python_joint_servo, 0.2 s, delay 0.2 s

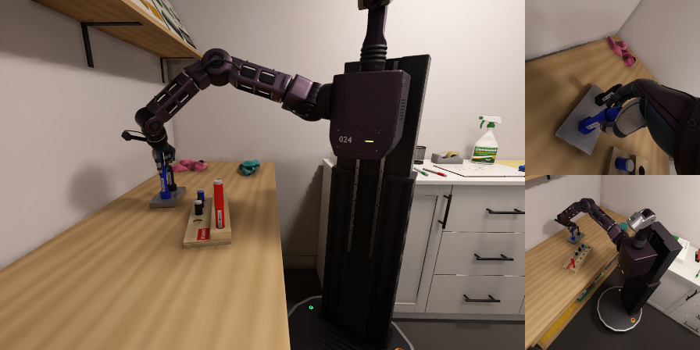R joints -48 128 -12 72 113 -68 131, 338 -599 926, 0 1 -100, -76 -64 0, 25, tips 12 20 104, 20 58 105, 6 57 105, -8 35 47, -18 35 43. Torso joints 647. Base. Camera 806 192 1146, -77 -58 -27, -60 80 0
arm.servo_j([-0.837, 2.229, -0.204, 1.254, 1.977, -1.188, 2.288])
arm.gripper.move(0.025)
arm.move_thumb(0.012, 0.020, 0.104)
arm.move_index(0.020, 0.058, 0.105)
arm.move_middle(0.006, 0.057, 0.105)
arm.move_ring(-0.008, 0.035, 0.047)
arm.move_little(-0.018, 0.035, 0.043)
torso.move(0.647)
base.move(0.000, 0.000, 0.000)

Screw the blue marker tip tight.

arm.servo_j([-0.505, 2.236, -0.529, 1.652, 1.413, -0.673, 2.068])
arm.gripper.move(0.028)
arm.move_index(0.020, 0.060, 0.105)
arm.move_middle(0.006, 0.059, 0.105)
arm.move_ring(-0.008, 0.035, 0.048)
